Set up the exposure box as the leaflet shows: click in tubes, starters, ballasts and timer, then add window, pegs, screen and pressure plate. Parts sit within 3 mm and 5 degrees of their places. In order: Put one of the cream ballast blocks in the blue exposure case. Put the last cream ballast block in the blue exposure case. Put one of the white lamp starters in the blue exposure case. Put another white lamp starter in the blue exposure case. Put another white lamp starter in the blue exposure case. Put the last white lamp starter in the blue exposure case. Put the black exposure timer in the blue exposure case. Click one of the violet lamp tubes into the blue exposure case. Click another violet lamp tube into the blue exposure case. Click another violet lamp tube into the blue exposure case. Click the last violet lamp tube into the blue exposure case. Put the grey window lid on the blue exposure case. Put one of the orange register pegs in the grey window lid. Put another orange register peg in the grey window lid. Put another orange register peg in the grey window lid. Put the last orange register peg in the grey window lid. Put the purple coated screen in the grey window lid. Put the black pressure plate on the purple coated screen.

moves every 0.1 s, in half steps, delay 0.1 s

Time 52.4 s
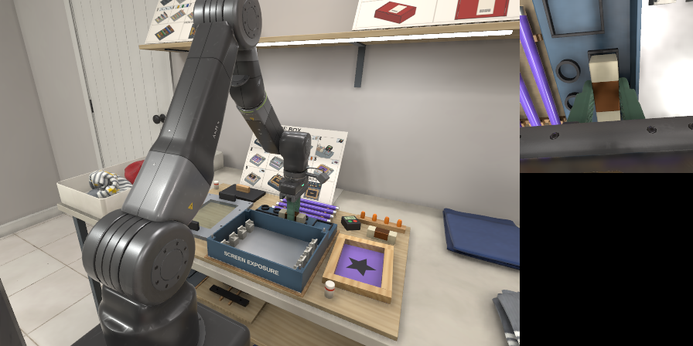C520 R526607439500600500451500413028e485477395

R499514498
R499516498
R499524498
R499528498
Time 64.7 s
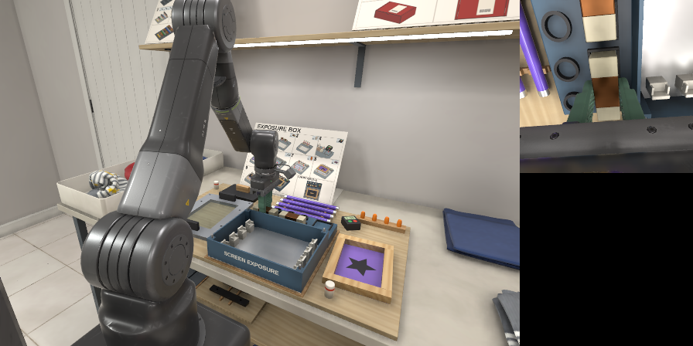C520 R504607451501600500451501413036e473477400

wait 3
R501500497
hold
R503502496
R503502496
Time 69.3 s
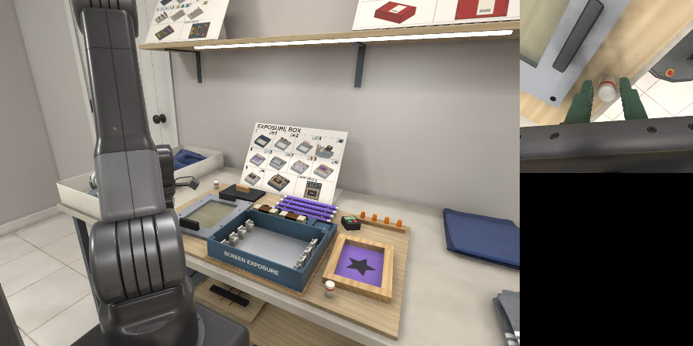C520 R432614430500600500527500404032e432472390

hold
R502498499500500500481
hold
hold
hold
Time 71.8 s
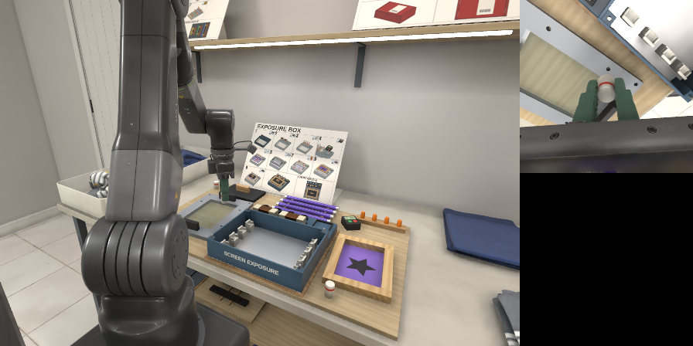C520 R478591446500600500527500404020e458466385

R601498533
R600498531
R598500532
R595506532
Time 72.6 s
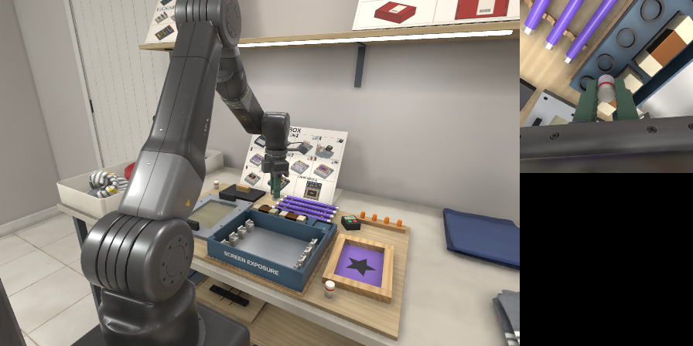C520 R514598458500600500527500404020e477478400

R505536502
R500520500
R499506498
hold
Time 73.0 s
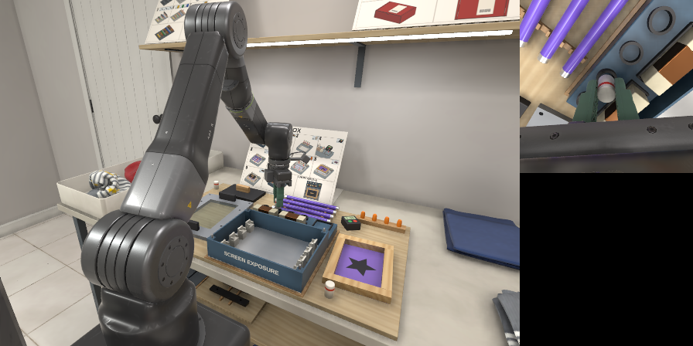C520 R515603458500600500527500404020e478480403

hold
hold
R499498498
R498498497
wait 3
R499502498
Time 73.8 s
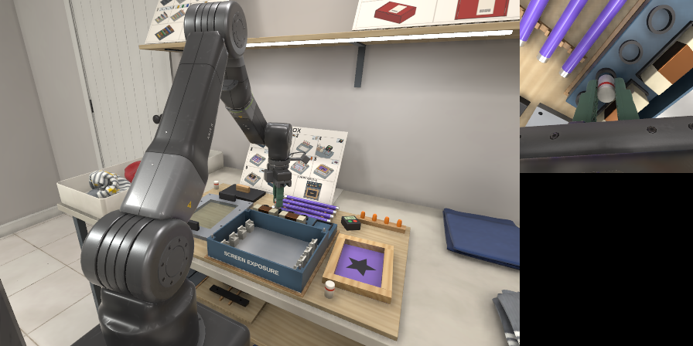C520 R515603458500600500527500404020e478480402

R499508498
R500512500
R500512500
R499512498
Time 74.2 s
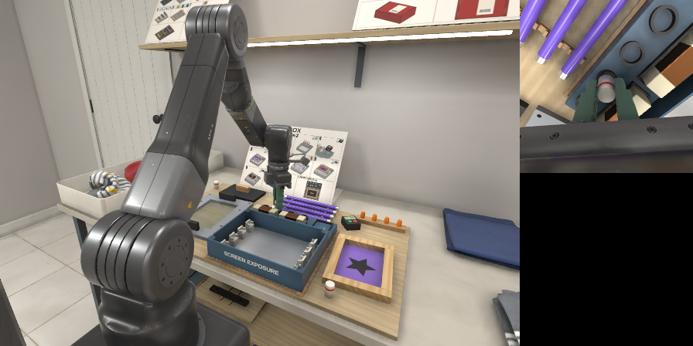C520 R515606458500600500527500404020e479481404

R499514498
R499516498
R499522498
R499526498
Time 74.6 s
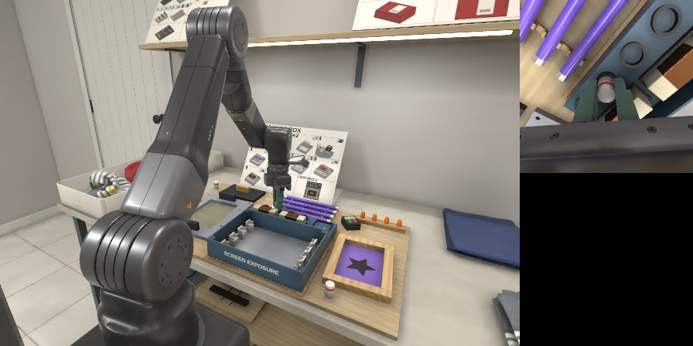C520 R515607458500600500527500404020e479482405

R499528498
hold
hold
R499516498
R499506498
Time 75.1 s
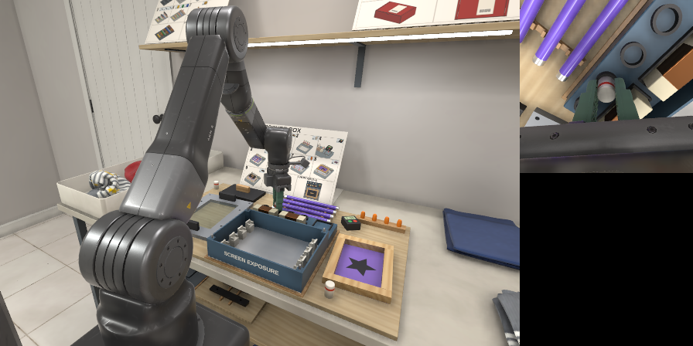C520 R515607458500600500527500404020e479482405

R499500498
R499496498
R499494498
hold
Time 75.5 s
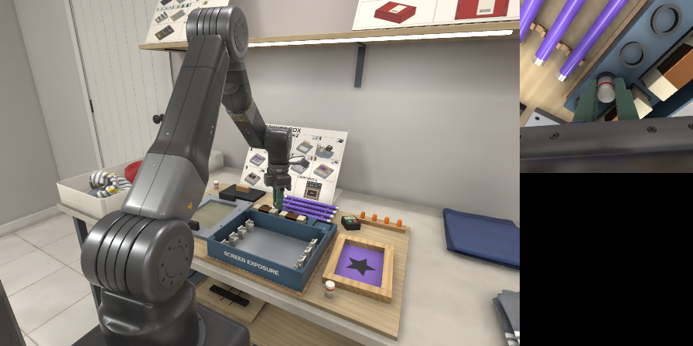C520 R515607458500600500527500404020e479482404

hold
R499496498500500500510
R499498498
hold
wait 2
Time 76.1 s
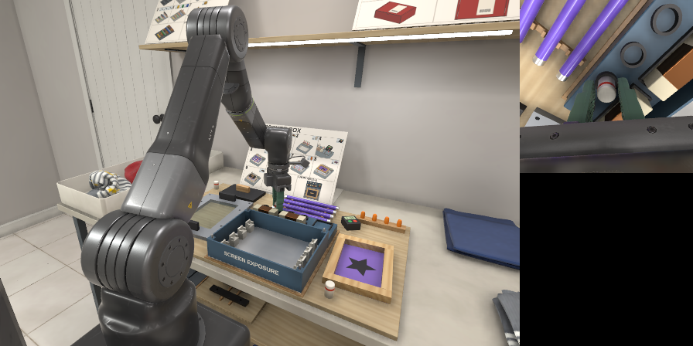C520 R515606458500600500527500404030e479482404

hold
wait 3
R501490497
R500478500
R495458503
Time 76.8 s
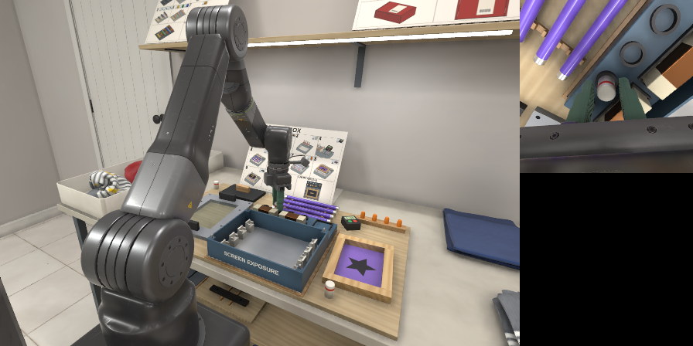C520 R515605458500600500527500404030e478481403

R487448510
R472456527
R456476548
R439492564
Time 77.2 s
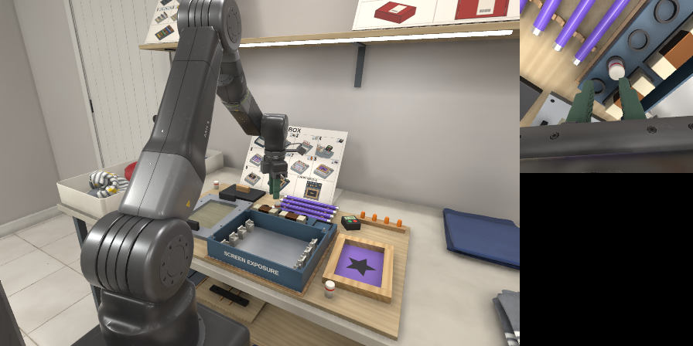C520 R509596464500600500527500404030e474479402

R429498574
R424500577
R424498577
R424498577
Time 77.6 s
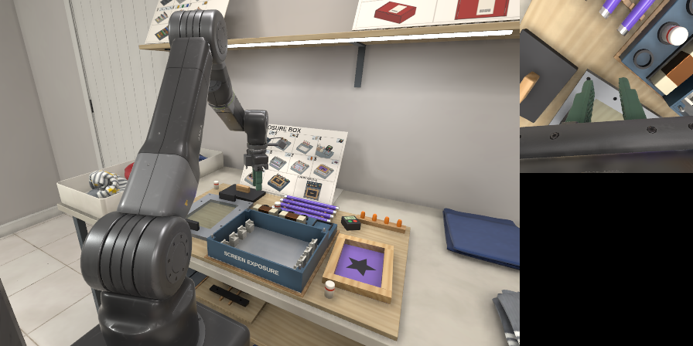C520 R493596481501600500527499404030e466484410

R425500579
R426500578
R426498578
R426498578
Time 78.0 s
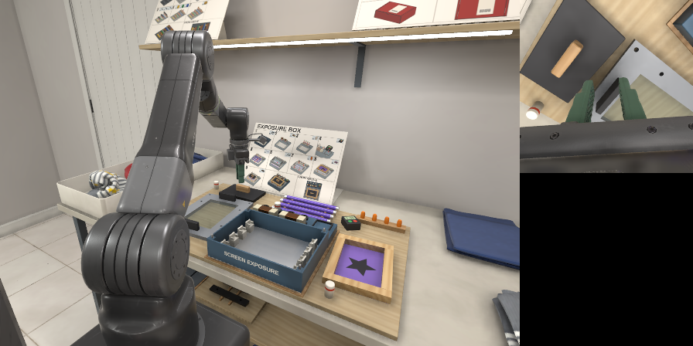C520 R477596498501600500527499404030e458493419

R425500576
R425508576
R429518574
R437534567
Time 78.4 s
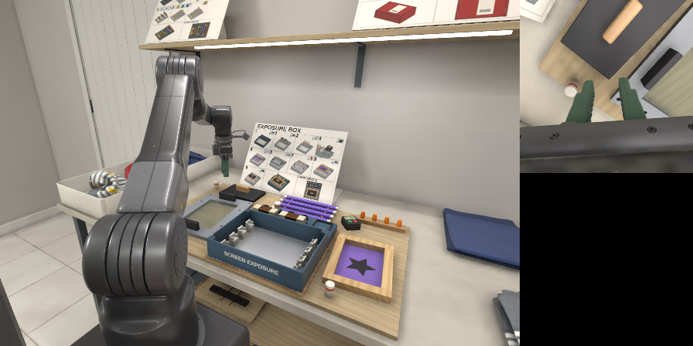C520 R461598515501600500527499404030e450507429

R448544554
R467536535
R482520517
R495506503
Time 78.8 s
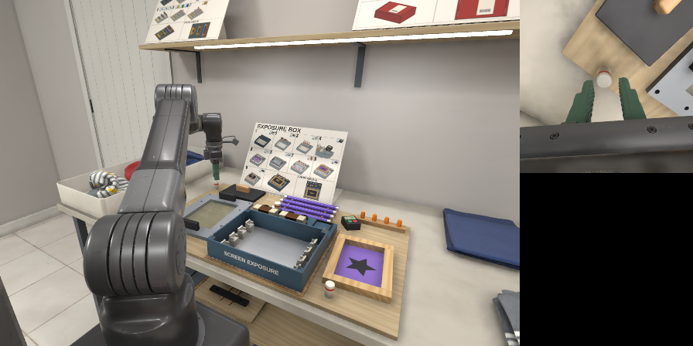C520 R453606524500600500527500404030e445520436

R499502498
hold
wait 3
R503496496
hold
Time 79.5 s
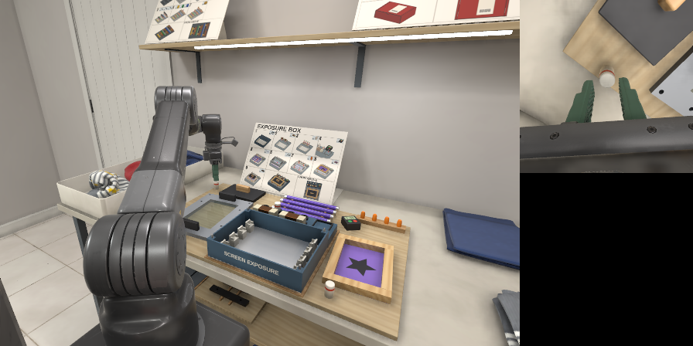C520 R453606524500600500527500404030e445520436

hold
hold
R503504496
R503512498
R503526498
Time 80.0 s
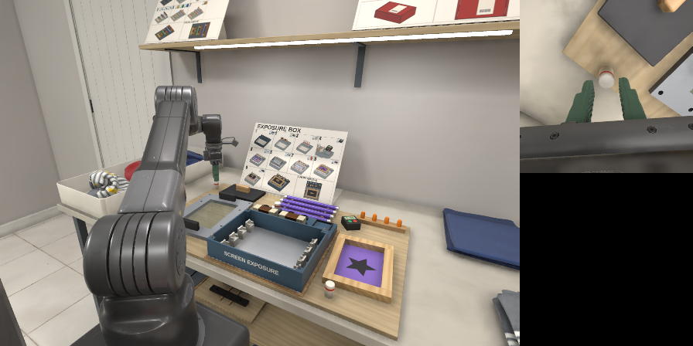C520 R453607524500600500527500404030e446520436

R501536497
R501530497
R501516497
R501506497
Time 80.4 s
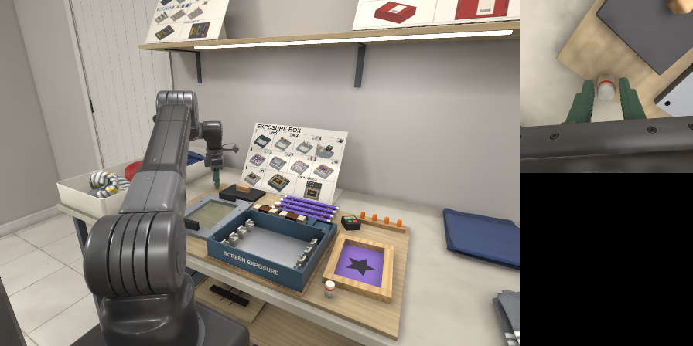C520 R453614524500600500527500404030e445523437

hold
hold
R501498497500500500483
hold
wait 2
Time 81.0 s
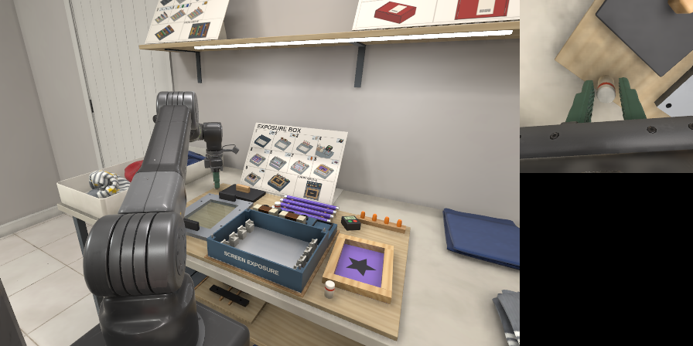C520 R453614524500600500527500404028e445523437

hold
hold
R501496497501500502491
hold
hold
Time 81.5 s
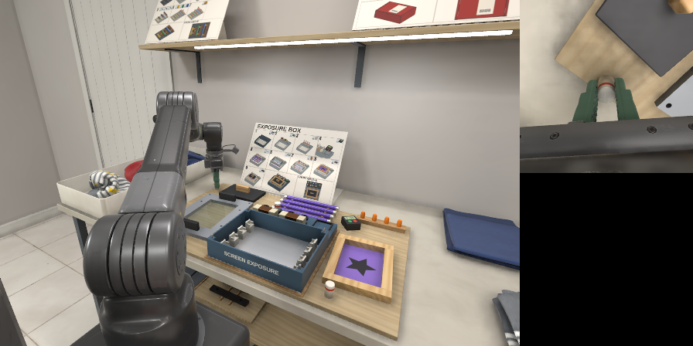C520 R453614524500600500527500404020e446523437

hold
R501490497
R502478495
R512456484
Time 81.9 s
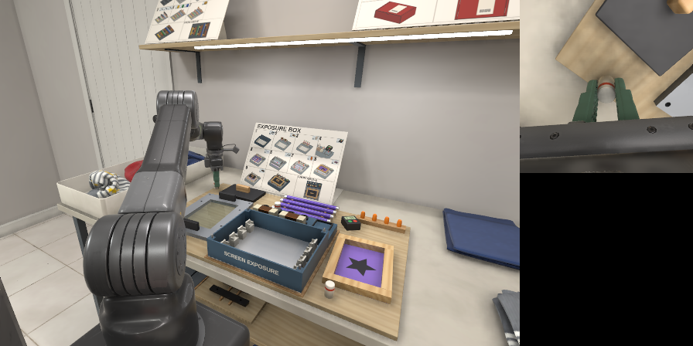C520 R453612524500600500527500404020e446522437

R523442471
R540444453
R554458436
R566476425
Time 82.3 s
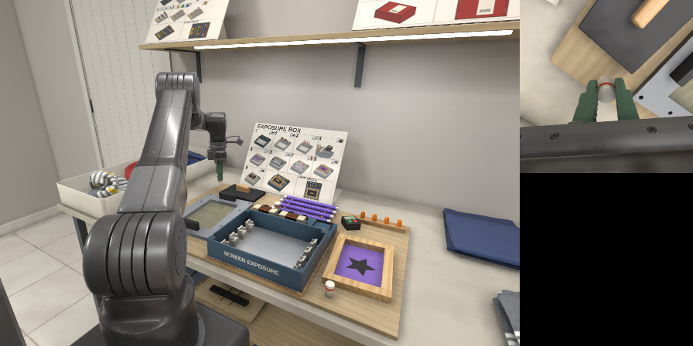C520 R461602515500600501527501404020e450507429

R569490418
R569498418
R567498419
R569498418
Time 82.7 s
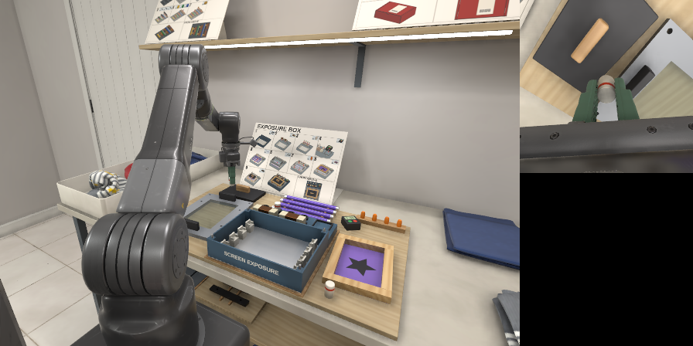C520 R476601498499600501527501404020e458494420

R569498418
R569498418
R569498418
R569496418
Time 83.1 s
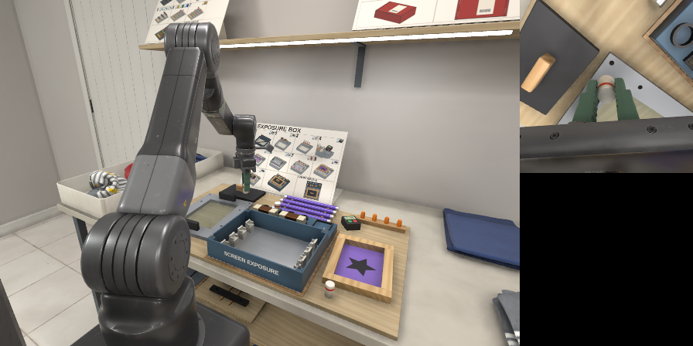C520 R491601480499600501527501404020e465485411

R566498422
R556498432
R545498445
R529500466
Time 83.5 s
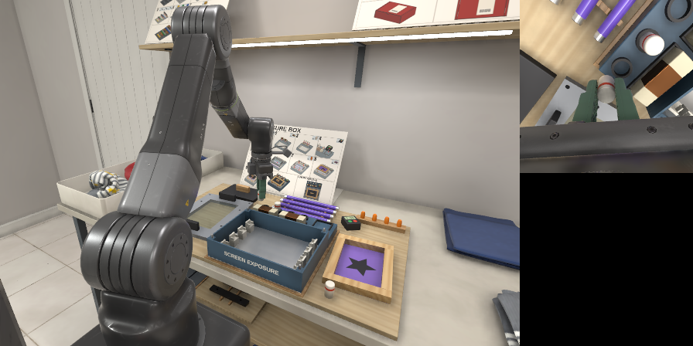C520 R503601466499600500527501404020e472480404

R514504483
R503510494
R500512496
hold
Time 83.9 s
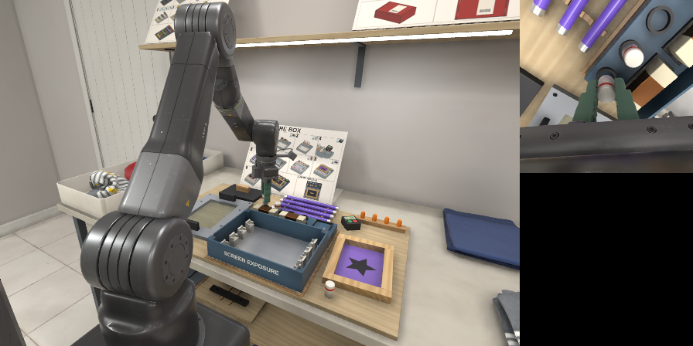C520 R505603464500600500527500404020e473480404

hold
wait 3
R498500501
hold
R499500498
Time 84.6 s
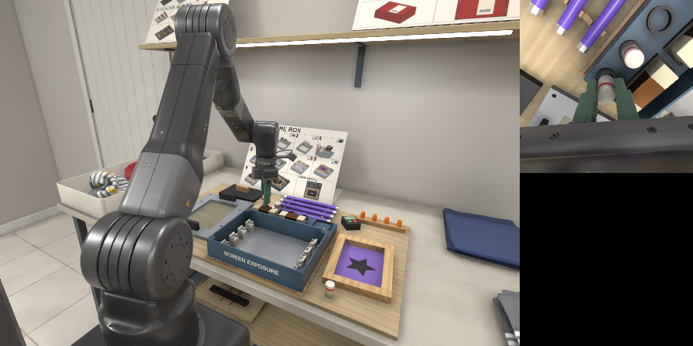C520 R505603464500600500527500404020e473481405

hold
hold
R501502497
R501508497
R499512498
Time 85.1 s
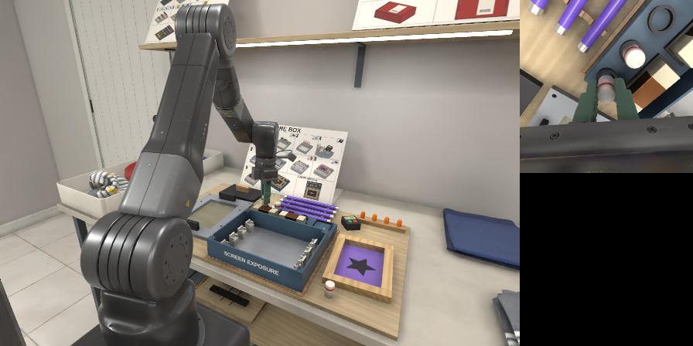C520 R505604464500600500527500404020e473481405

R499512498
R499514498
R501514497
R499516498
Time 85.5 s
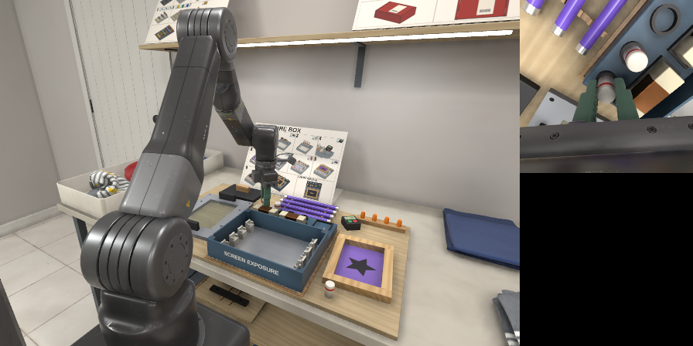C520 R505606464500600500527500404020e473482407

R499522498
R499526498
R499526498
hold
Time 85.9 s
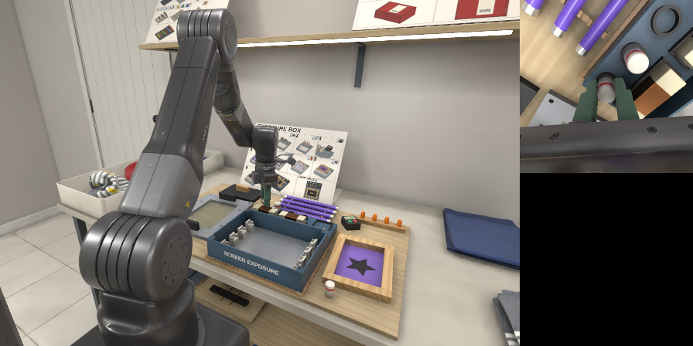C520 R505607464500600500527500404020e473483407

hold
R499516498
R499506498
R499500498
R499496498
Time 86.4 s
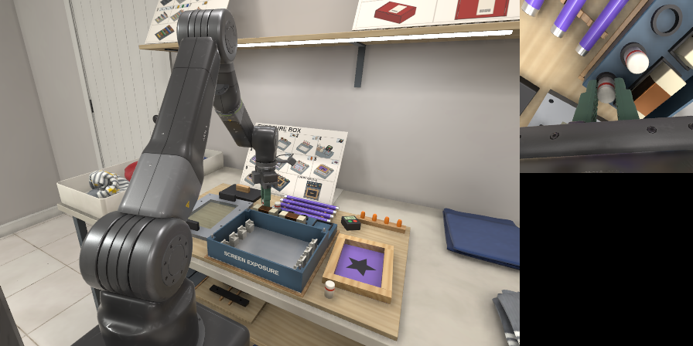C520 R505607464500600500527500404020e473482407

R499494498
hold
hold
R499496498500502500510
R499498498
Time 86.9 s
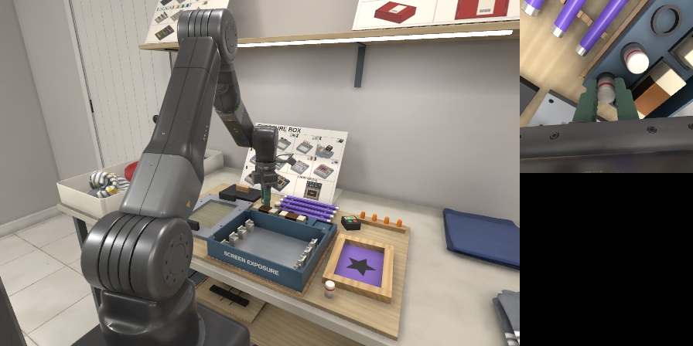C520 R505607464500600500527500404020e473482407

R499498498500500500500
hold
hold
hold
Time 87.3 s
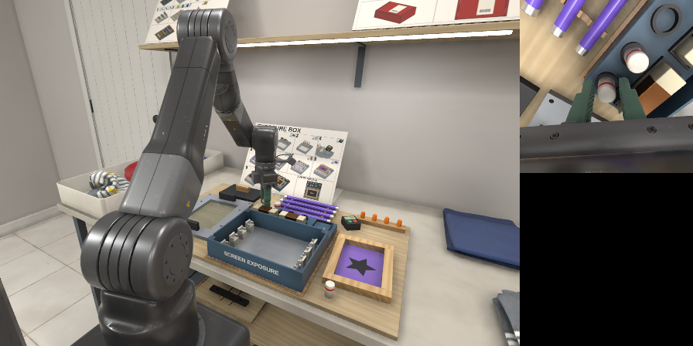C520 R505607464500600500527500404030e473482407

R501500497
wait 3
R499490498
R496478497
R483460494
R465450487
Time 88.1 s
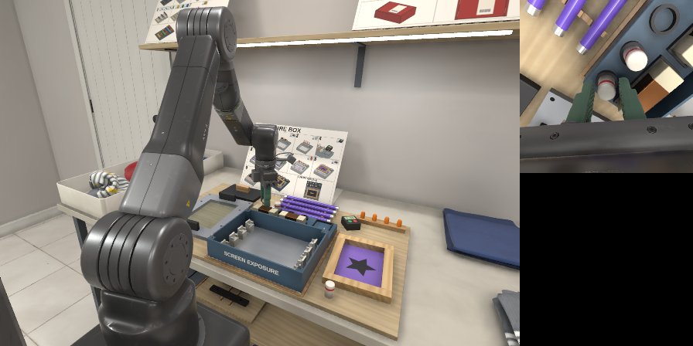C520 R504604464500600500527500404030e472480404

R441456480
R419474474
R406488470
R402496468
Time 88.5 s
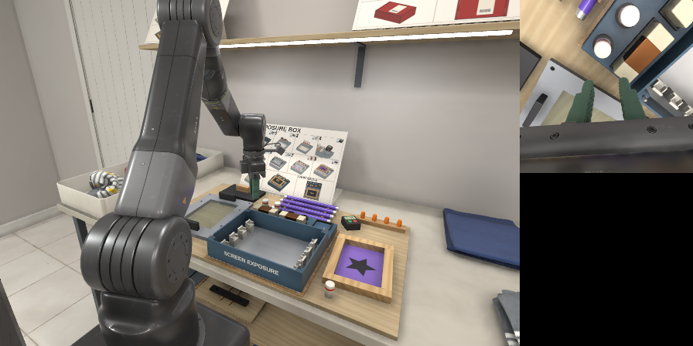C520 R490596460500600500527500404030e463473396

R399498467
R399498467
R399498467
R401498466
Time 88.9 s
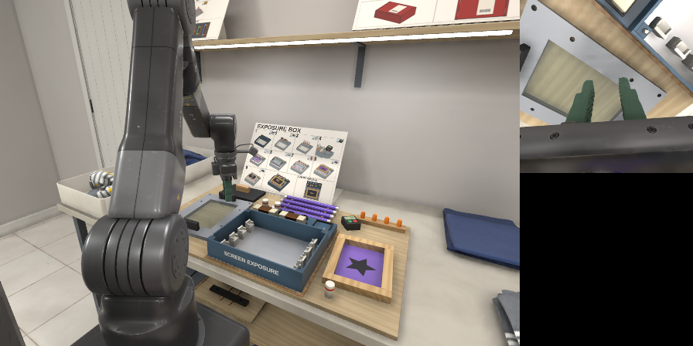C520 R468596453501600500527500404030e452469391

R401500466
R400500469
R400500469
R401500466
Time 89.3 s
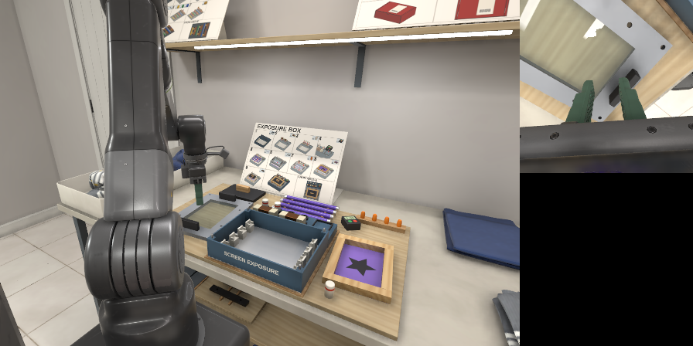C520 R446596447501600500527500404030e442467385

R402508468
R406522470
R416536473
R432542476
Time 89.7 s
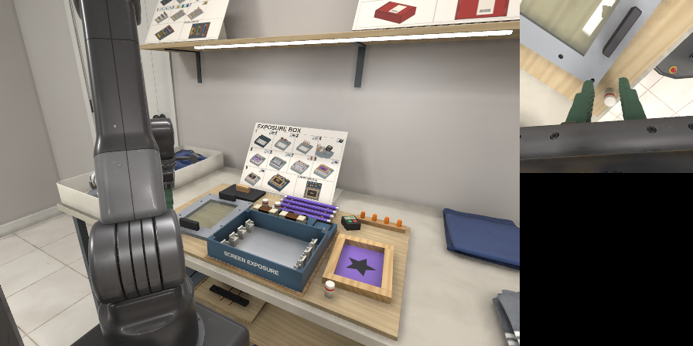C520 R425599440501600500527500404030e432468384

R456534483
R479520491
R494508497
hold
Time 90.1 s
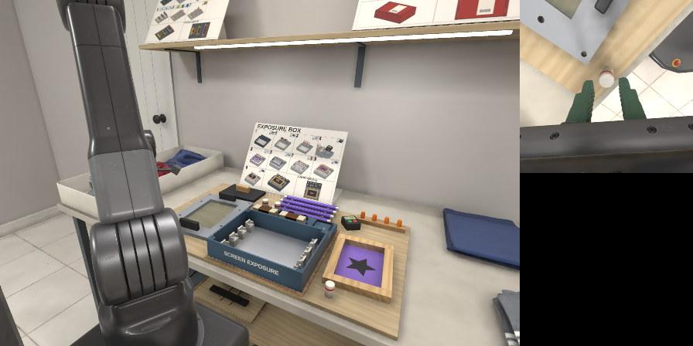C520 R417606437500600500527500404030e427471386

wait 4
R502500499
hold
hold
hold
R503504498
R503512498
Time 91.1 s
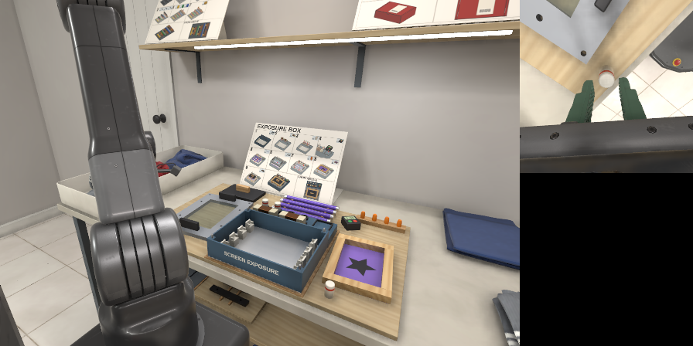C520 R417606437500600500527500404030e427471386

R502528499
R500536500
R502530499
R502518499
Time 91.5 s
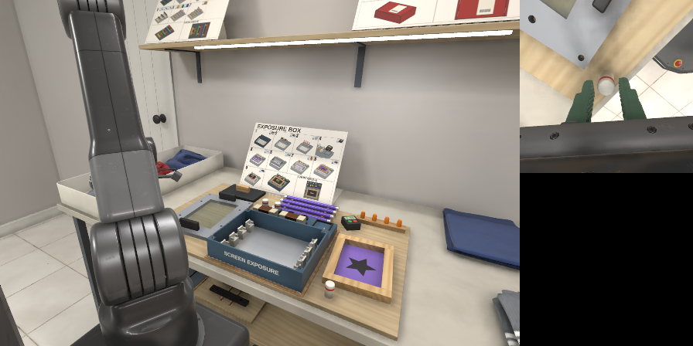C520 R417612438500600500527500404030e425474391

R502508499
hold
hold
R501498497500500500483
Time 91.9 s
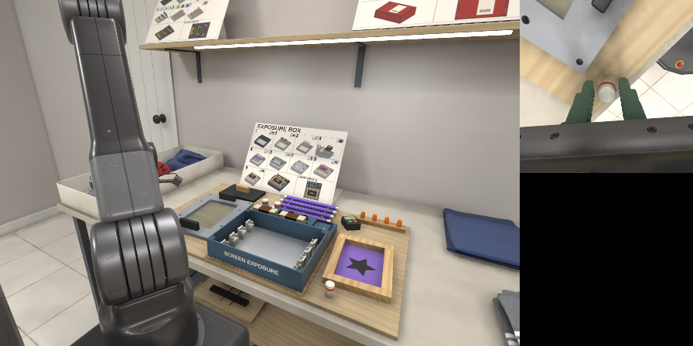C520 R417614437500600500527500404030e424475392

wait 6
R502500499500500500492
hold
hold
R502490499
